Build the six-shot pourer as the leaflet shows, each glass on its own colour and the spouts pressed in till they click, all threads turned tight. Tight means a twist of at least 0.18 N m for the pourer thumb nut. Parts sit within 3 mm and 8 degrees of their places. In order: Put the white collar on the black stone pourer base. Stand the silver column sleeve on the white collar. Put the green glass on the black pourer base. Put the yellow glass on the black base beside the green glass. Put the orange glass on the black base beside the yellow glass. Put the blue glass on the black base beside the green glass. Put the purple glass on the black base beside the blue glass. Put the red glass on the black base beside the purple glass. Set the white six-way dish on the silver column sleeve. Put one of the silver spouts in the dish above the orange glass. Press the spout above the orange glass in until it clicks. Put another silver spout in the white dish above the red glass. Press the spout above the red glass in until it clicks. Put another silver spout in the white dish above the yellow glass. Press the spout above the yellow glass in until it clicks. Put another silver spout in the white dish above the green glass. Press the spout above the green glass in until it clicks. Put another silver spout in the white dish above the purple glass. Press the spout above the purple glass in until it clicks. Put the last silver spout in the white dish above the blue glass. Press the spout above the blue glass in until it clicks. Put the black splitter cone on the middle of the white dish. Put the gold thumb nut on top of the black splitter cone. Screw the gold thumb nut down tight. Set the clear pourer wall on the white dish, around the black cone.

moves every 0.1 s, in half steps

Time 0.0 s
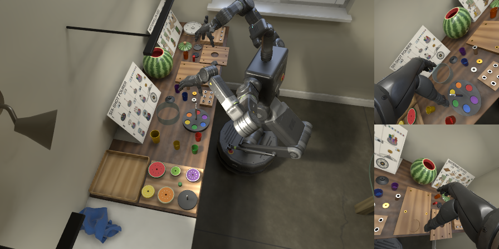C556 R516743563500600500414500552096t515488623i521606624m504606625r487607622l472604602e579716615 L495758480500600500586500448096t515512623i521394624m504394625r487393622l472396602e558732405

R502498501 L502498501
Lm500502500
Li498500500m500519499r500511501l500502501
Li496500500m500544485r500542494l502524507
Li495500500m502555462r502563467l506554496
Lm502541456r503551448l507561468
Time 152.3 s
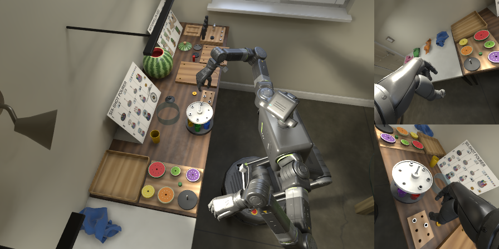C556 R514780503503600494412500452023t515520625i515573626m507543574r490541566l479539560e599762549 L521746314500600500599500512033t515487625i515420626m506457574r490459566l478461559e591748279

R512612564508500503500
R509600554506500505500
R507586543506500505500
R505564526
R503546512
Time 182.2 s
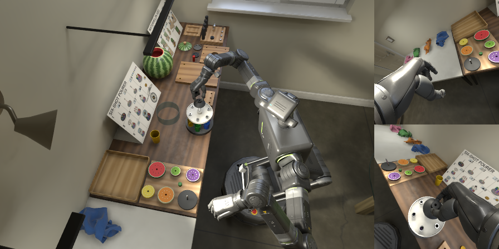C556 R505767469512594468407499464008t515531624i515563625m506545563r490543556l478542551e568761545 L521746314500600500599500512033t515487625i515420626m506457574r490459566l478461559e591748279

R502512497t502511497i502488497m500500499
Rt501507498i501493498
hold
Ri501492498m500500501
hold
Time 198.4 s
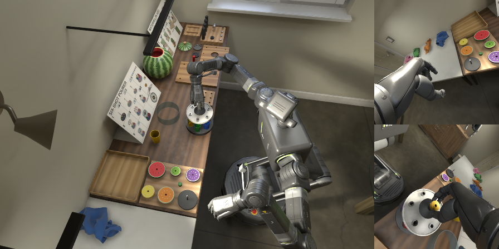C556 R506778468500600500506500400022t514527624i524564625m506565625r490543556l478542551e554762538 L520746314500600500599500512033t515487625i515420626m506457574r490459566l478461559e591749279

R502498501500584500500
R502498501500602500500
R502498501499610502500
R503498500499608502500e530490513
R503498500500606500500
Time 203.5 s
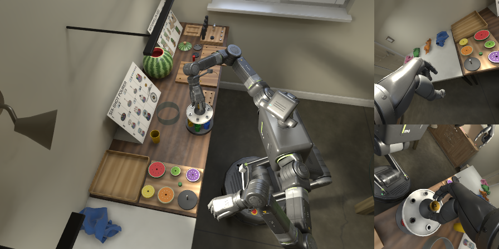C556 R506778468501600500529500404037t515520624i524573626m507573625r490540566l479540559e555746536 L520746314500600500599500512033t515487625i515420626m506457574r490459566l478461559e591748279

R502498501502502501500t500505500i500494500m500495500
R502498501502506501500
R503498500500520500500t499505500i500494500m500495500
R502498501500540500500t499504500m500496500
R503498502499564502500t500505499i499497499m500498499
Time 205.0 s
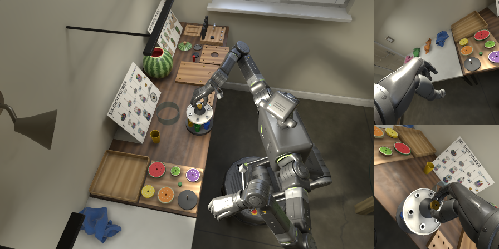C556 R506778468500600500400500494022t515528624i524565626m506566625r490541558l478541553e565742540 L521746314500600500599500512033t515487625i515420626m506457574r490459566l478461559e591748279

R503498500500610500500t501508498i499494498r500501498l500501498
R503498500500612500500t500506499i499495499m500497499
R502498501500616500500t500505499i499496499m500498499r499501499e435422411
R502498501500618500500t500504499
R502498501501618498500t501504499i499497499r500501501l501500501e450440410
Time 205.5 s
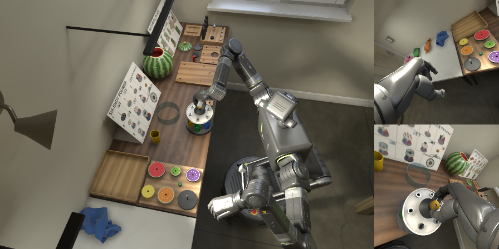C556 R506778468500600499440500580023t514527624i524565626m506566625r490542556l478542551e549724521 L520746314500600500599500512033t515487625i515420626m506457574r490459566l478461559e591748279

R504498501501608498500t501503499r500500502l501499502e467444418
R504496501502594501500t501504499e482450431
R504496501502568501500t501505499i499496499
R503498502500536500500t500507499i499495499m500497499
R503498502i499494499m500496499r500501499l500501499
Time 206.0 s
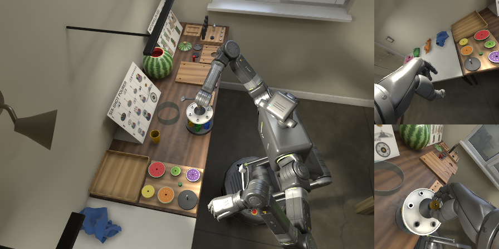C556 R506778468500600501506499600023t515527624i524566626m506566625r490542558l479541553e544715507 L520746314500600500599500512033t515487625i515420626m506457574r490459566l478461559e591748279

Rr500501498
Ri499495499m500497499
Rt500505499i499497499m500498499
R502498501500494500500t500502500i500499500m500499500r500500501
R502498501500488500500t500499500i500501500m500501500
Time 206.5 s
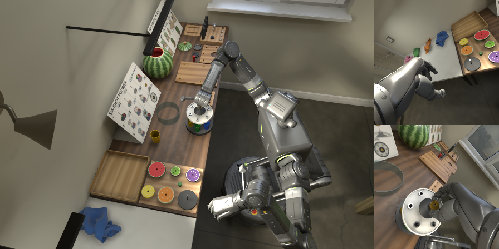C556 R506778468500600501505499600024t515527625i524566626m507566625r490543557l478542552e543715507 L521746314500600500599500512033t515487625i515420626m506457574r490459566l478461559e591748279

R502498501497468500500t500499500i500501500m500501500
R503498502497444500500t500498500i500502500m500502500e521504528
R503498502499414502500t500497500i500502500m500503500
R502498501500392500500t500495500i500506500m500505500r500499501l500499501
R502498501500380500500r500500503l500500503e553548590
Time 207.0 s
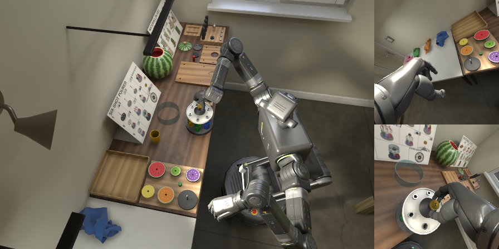C556 R506778468501600500442500582033t515522625i524571626m507571625r490542558l478541552e549718517 L521746314500600500599500512033t515487625i515420626m506457574r490459566l478461559e591748279

R502500501500376500500i499504499m500503500r500498506l500498505e554578598
R502498501499376502500t500499500i499501499l500499503
R502498504499378502500r500500502l501498504
R502498504499382502500r500500502
R500500503500388500500r500500502l501499503
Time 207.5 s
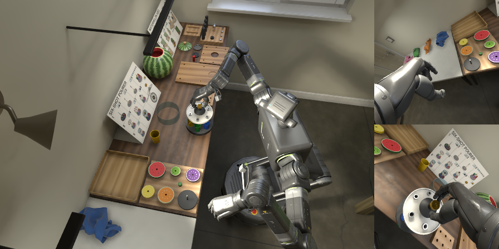C556 R506778468500600501401500490037t515521624i523573625m507573625r490541564l479539558e564741539 L521746314500600500599500512033t515487625i515420626m506457574r490459566l478461559e591748279

R500498503498392499500
R500498500497392500500r500499501
R500498500497394500500e513524510
R500500500498394499500r500500501
R500498500498394499500
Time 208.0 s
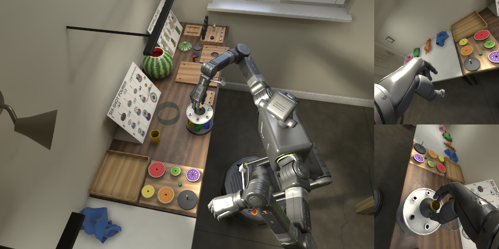C556 R506778468500600501449501414037t515521624i523573625m507573625r490540566l479539560e569750544 L521746314500600500599500512033t515487625i515420626m506457574r490459566l478461559e591748279

R500498500498390499500
R500498500497390500500e444476471
R500498500497400500500
R500498500499424502500
R503498500500458500500
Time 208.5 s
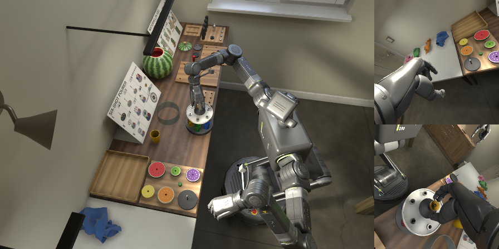C556 R506778468500600500526500404037t515521624i523573625m507573625r490540566l479539560e556746537 L520746314500600500599500512033t515487625i515420626m506457574r490459566l478461559e591748279

hold
hold
hold
R502500501500506500500t500502500i500499500m500498500
R502500501500514500500t500505500i500496500m500495500
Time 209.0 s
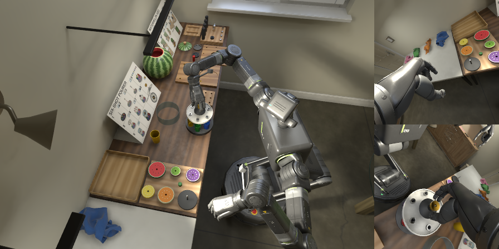C556 R506778468500600500527500404035t515522624i523572625m507572625r490540566l479539560e555746536 L521746314500600500599500512033t515487625i515420626m506457574r490459566l478461559e591748279

R502498501500532500500t500505500
R502496501502554501500t500505500i500496500m500495500e539504522
R502498501502580501500t500504500i500496500
R503498500500598500500t500502499i501500500
R503498500499602502500t501509497i500497499m499496498r500500498l500500499
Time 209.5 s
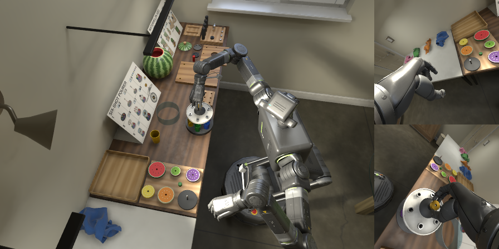C556 R506778468501600501466501406026t514526624i524568625m507567626r490540566l479539560e564749542 L521746314500600500599500512033t515487625i515420626m506457574r490459566l478461559e591748279

R503498500499600502500t502516496i499494499m499493497r500500497l500500497
R503498500499596502500t502516496i499494499m499492497l501500497e526504509
R501496498500596500500t503515496i499494499m500492497r500500497
R501496498500596500500t503515496i499493498m500490497r500500497l501501497
R501498498500596500500t503513496i499494498m500491497
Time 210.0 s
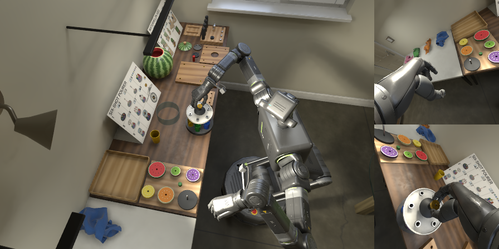C556 R506779468501600500407500462022t514529624i524566625m506566625r490540561l479539555e569749544 L521746314500600500599500512033t515487625i515420626m506457574r490459566l478461559e591748279

R501498498502598501500t502512497m500492498r500500497l500500498
R501498498502604501500t502511498i499496499m500493498r500500497l500500498
R501498498503610500500t502510498m500494498l500500498
R500498500501614498500t502509498r500501498l500501498
R500498500501614498500t502508498i500497499m500495498e435412413
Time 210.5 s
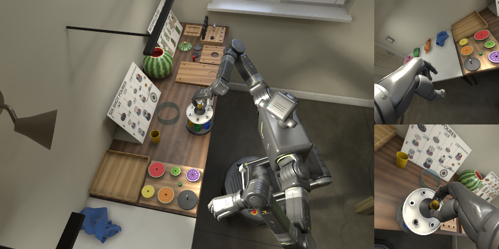C556 R506779468500600499414501551023t514528624i523566625m506566625r491541558l479540552e556733532 L521746314500600500599500512033t515487625i515420626m506457574r490459566l478461559e591748279

R502498501501616498500t502507498r499501498l500501499
R502498501503618500500t502506499i500498500m500496499r499501499l500501499e447432407
R502498501503616500500e455446411
R502498501502602497500t502507499r500501500e472452424
R503498502501582498500r500501500e485462441
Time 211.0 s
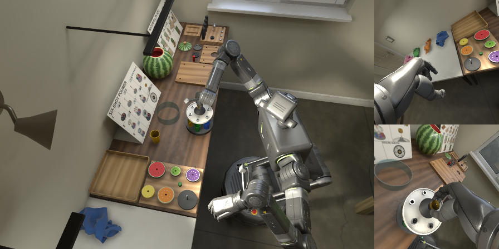C556 R506779468500600500491500600023t515528624i524566625m506566626r490542557l478541551e545718512 L520746313500600500599500512033t515487625i515420626m506457574r490459566l478461559e591748279

R503498502501550498500t502506499l500500501
R503498502t502504499i499499500m500497499r500500501
Rt501503499r500500502l501500502
Rr500499502l501499502
Rm500498499r500499502l501499502
R502498501500498500500t500502500i500499500m500499500r500500501l500500501
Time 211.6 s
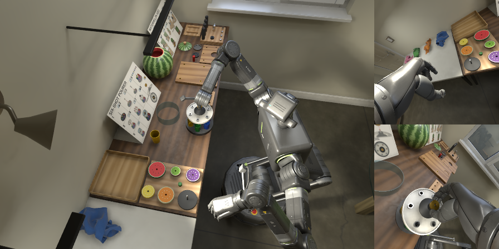C556 R506778468500600500506500600024t515527624i523567626m506566626r490542559l479541553e544715507 L521746314500600500599500512033t515487625i515420626m506457574r490459566l478461559e591748279

R502498501500494500500t500501500i501500500m500501500r500501499l500501499
R502498501500478500500t500499500i500501500
R502498501500456500500t500498500i500502500m500502500
R503498502500428500500t500497500i499503500m500502500r500500499e526508542
R503498502497400500500t500497500i500503500m500503500
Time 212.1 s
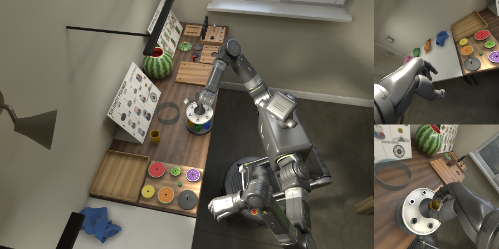C556 R506778468500600500484500599028t515525624i524568626m506568626r490542558l478541553e546716512 L521746314500600500599500512033t515487625i515420626m506457574r490459566l478461559e591748279

R503498502497384500500t500496500i500504500m500505500r500500502l500499502e552538584
R503500502500378500500r500500503l500498504e552570597
R502498501500378500500r500500504l500500503
R500500503500376500500r500498505l500500503e557618598
R500498503499378502500
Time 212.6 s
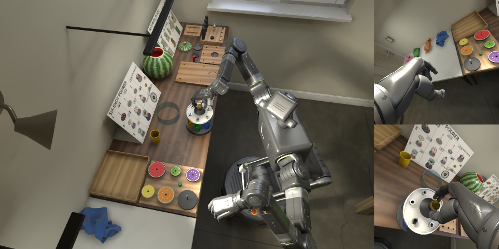C556 R506778468501600500404501527037t515521624i524573626m506573626r490542563l478540556e559734535 L521746314500600500599500512033t515487625i515420626m506457574r490459566l478461559e591748279

R502500504499386502500r500499503
R502498501499390502500l500500501
R502498501497394500500r500500501
R500498500498394499500
R499498502498394499500l501499501
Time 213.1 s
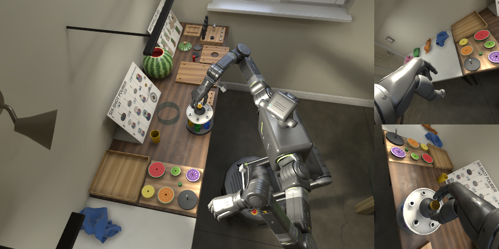C556 R506778468500600501422501437037t515521624i524573626m506573626r490540566l478540558e569751544 L521746314500600500599500512033t515487625i515420626m506457574r490459566l478461559e591748279

R500498500498390499500e479496492
R500498500498388499500
R500500500498388499500l500500501
R500500500497398500500e442474467
R501498498497414500500
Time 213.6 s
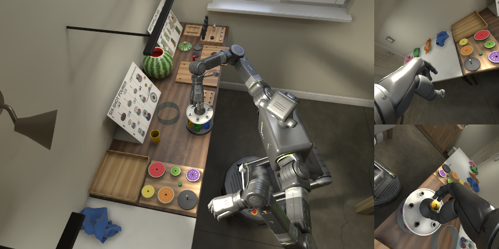C556 R506779468501600500506500400037t515521624i524573626m506573626r490540566l479539560e559748539 L520746314500600500599500512033t515487625i515420626m506457574r490459566l478461559e591748279

R503496500499448502500
hold
hold
R502498501
hold
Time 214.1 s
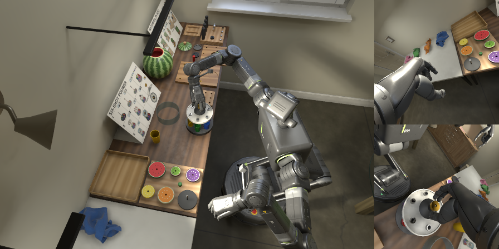C556 R506778468500600499528499404037t515521624i524573626m506573626r490540566l478539560e555746536 L521746314500600500599500512033t515487625i515420626m506457574r490459566l478461559e591748279

Rt500505500i500494500m500494500
R502500501500506500500
R502498501500522500500t500505500i500494500m500494500
R502498501500542500500i500498499m500498499
R504498501502566501500t501508498i500496499m500496498r500500499l501500498
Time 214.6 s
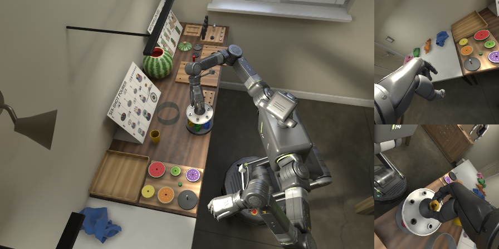C556 R506779468500600500514500401026t515525625i524567626m506567626r490540566l478539560e557747538 L520746314500600500599500512033t515487625i515420626m506457574r490459566l478461559e591748279

R504498501502590501500t501513496i499494498m500495497r500500497
R503498500500602500500t501512497l501500497
R503496500497602500500t502511497i499494498m500493498r500500497e546512519
R500496500499598502500t503512497i499493498r500500497l500500498
R502496501500596500500m499492498r500500497l500500498
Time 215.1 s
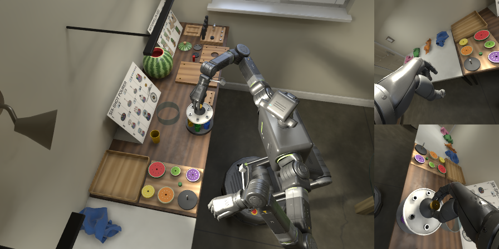C556 R506779468500600500436500423022t514528624i524565625m507566625r490540562l479540556e569751544 L521746314500600500599500512033t515487625i515420626m506457574r490459566l478461559e591748279

R503496500500594500500r500500497l500500498
R503496500500594500500i499494499m499493498r500500497l500501498e486470489
R502496501500598500500t502511498m500494498l500501498
R502498501500602500500t502510498r500501498l500501498
R501498498500606500500t501509498l500501498e443424449
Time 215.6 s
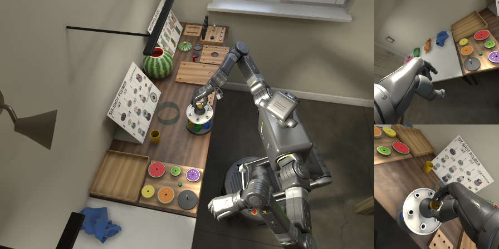C556 R506779468500600500400500496022t515528624i524566625m506566625r490540558l479541553e564743540 L521746314500600500599500512033t515487625i515420626m506457574r490459566l478461559e591748279

R501498498500610500500t500507498i499495499m500496499r500501498l500501498
R502498501500614500500t500505499i499496499m500497499r499501499e434412418
R502498501501616498500t501504499i499497499r499502499
R502498501501616498500t501504499r499501500l500500501e443428407
R502498501501616498500t501504499i499498499m500498499r500501501e455434406
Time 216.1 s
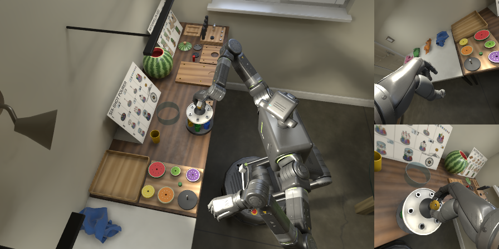C556 R506779468500600499434501575023t515527624i524565625m506566625r490542556l478542551e548724521 L521746314500600500599500512033t515487625i515420626m506457574r490459566l478461559e591748279

R503496502502608501500r500500502l501499502e469448422
R504498501502594501500t501506499i500497499m500497499r500500501l501499501e481456433
R502498501500564500500t501508498i500495499m500496499l501500500
R502496501500532500500t501509498r500501498l500501499
R503498502i499495499
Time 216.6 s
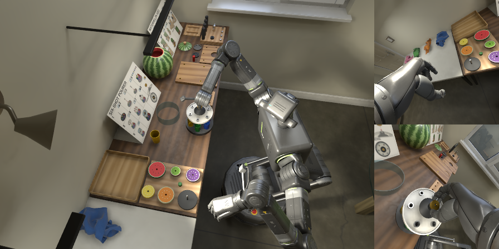C556 R506779468500600500506500600023t515528624i524566625m506566625r490542558l479541552e544715507 L521746314500600500599500512033t515487625i515420626m506457574r490459566l478461559e591748279

Rt501508498l500500499
Rt501507499l500500499
Rt501505499i499497499m500497499
R502498501500494500500t500502500i500499500m500499500
R502498501500486500500t500499500i500501500m500501500l500500501
R502498501499466502500i500501500m500502500e514500515
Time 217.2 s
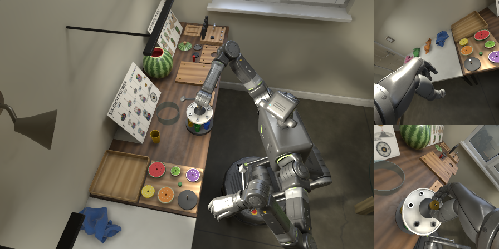C556 R506779468500600501503499600024t515527624i524566625m506566625r490543556l478542551e544715507 L521746314500600500599500512033t515487625i515420626m506457574r490459566l478461559e591748279

R503498502499444502500t500498500i500502500m500502500
R502498501498414499500t500498500i500502500m500503500
R502498501498392499500t500495500i500505500m500505500r500499502l501500501e543530575
R502498501500380500500t500496500l500500501
R503498502499376502500r500498506l501498503e555586604
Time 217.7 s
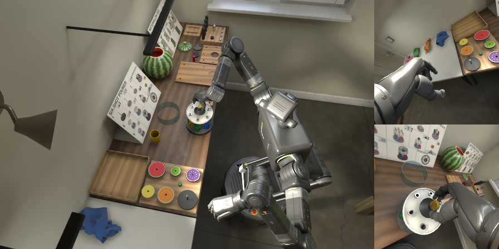C556 R506779468501600500432501574034t515522624i524571625m506572625r490542558l478542553e553721522 L521746314500600500599500512033t515487625i515420626m506457574r490459566l478461559e591748279

R503500502499374502500r500499504l500499503e553620605
R502500504499376502500l501498505
R501498506500382500500r500500502
R500498503500390500500r500500502l501499503
R500498500499392502500r500500502
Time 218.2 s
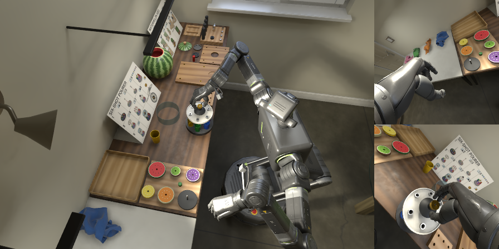C556 R506779468501600501401501487036t515521624i524572625m506573625r490541563l479539558e566746542 L521746314500600500599500512033t515487625i515420626m506457574r490459566l478461559e591748279

R500498500497394500500r500500502l500500501
R502498501498394499500l500500501
R502498501498394499500r500500502e491498496
R500500500498390499500r500499501
R500498500497386500500
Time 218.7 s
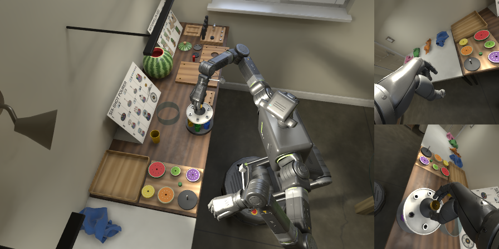C556 R506778468500600501460501408036t515521624i524572625m506573625r490541566l479539560e567750543 L521746314500600500599500512033t515487625i515420626m506457574r490459566l478461559e591748279

R500500500498390499500
R500498500497402500500
R501498498500430500500
R501498498500466500500e479486484
hold
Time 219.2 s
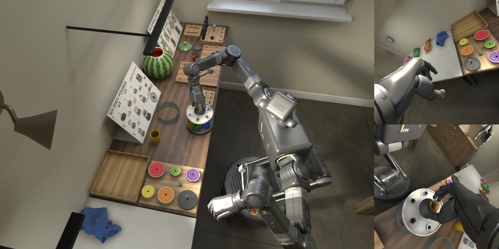C556 R506779468500600500527500404036t515521624i524572625m506573625r490540566l479539560e554746536 L520746314500600500599500512033t515487625i515420626m506457574r490459566l478461559e591748279

hold
hold
R502498501500504500500t500503500i499497500m500497500
R502498501500512500500t500505500i499495500m500495500
R502498501500532500500t500505500i500495500m500495500
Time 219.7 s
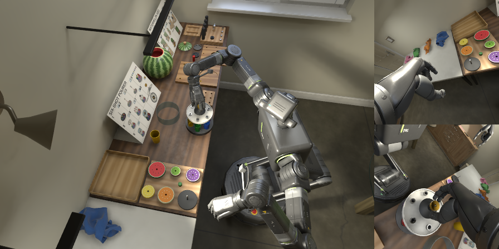C556 R506779468501600500525500403031t515524624i524570625m506570625r490540566l479539560e555746536 L520746314500600500599500512033t515487625i515420626m506457574r490459566l478461559e591748279

R502498501500554500500t500505500i500495500m500495500
R503498502502580501500t501503499i500499499m500499499
R504498501502598501500t501509498i499497499m500497498r500501498l500500498
R503498500499604502500t501510497i499496499m500496498r500500497l501500497
R501498498499602502500t502512497i499494499m500494498r500500497e541510519
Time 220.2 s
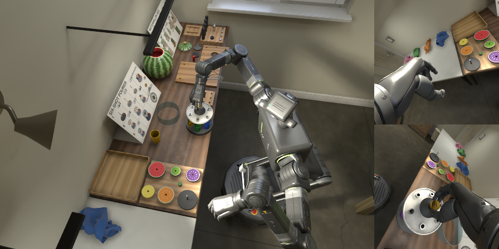C556 R506779468500600501458501409024t514528624i523567625m506567625r490540564l479539558e566751543 L521746314500600500599500512033t515487625i515420626m506457574r490459566l478461559e591748279

R501498498499598502500t502514496i499493498m500493498r500500497l501501497
R501496498500594500500t502515496i499491498m500491498r500500497
R500498500500594500500r500500497l500500498
R500498500500596500500i499492498m499492497r500500497l500500498e479460484
R502498501500600500500t502513496i499493498m499493497l500500498
